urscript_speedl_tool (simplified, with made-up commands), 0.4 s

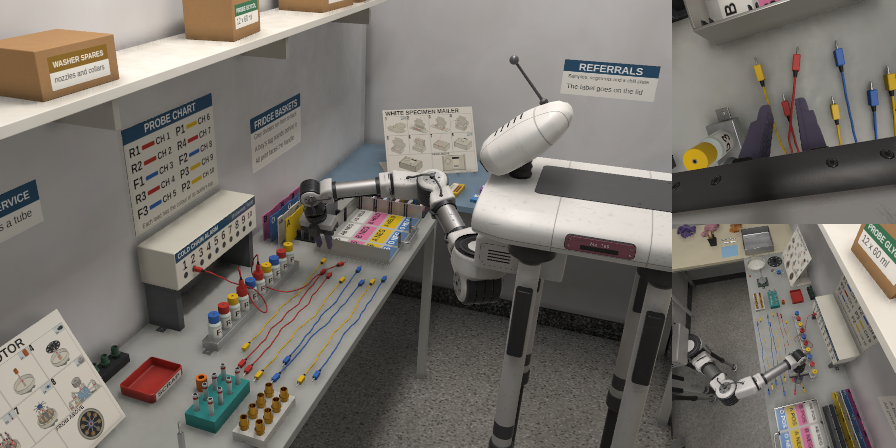R -36 976 1916, 18 93 32, 90 -2 -42, 26. Base. Camera 1934, 0 43 90, 100 0 0

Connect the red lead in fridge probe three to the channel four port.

speedl(in_tool([0.015, 0.013, 0.097, -0.38, 0.56, 0.73]), a=5)
rq_move(195)
set_base([0.000, 0.000, 0.000])
